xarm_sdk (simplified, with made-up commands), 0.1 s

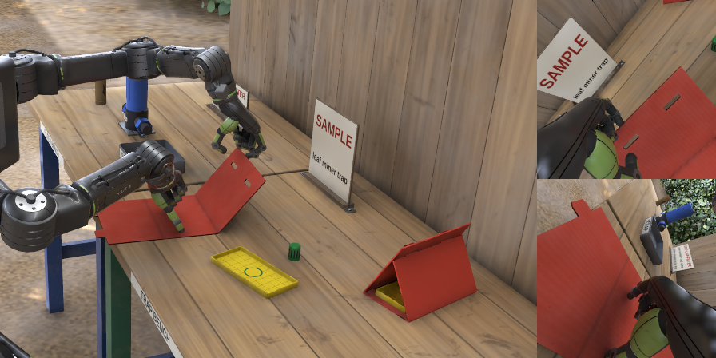R 458 166 16, 35 25 -90, -58 82 0, 58, tips 15 -3 124, 15 96 125, 6 44 74, -9 40 65, -21 39 59. L 542 316 117, -19 -10 -98, -88 -42 22, 28, tips 16 -17 107, 16 -76 107, 6 -44 74, -10 -40 66, -21 -39 59. Base. Camera 1054 -1340 823, -23 89 -40, 96 28 7
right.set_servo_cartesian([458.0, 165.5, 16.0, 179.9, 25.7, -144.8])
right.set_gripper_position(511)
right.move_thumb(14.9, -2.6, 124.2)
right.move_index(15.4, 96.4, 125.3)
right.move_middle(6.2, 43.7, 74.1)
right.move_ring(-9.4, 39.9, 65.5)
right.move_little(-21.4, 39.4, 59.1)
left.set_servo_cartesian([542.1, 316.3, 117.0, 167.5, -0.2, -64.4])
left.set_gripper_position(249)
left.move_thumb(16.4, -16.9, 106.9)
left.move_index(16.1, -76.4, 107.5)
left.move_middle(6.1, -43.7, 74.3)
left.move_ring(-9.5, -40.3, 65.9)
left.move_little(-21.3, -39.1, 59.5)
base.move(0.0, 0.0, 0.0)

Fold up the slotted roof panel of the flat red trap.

right.set_servo_cartesian([458.4, 164.8, 8.3, 180.3, 25.3, -144.7])
right.set_gripper_position(376)
right.move_thumb(18.9, 1.4, 124.6)
right.move_index(17.1, 94.2, 126.4)
right.move_middle(6.2, 43.7, 74.0)
right.move_ring(-9.5, 40.4, 65.1)
right.move_little(-21.3, 39.4, 59.2)
left.set_servo_cartesian([517.8, 302.5, 131.6, 166.3, 0.0, -68.8])
left.set_gripper_position(235)
left.move_index(16.2, -73.6, 107.5)
left.move_middle(6.1, -43.7, 74.4)
left.move_ring(-9.6, -40.4, 66.0)
left.move_little(-21.1, -39.4, 59.7)
base.move(0.2, -0.2, 0.0)
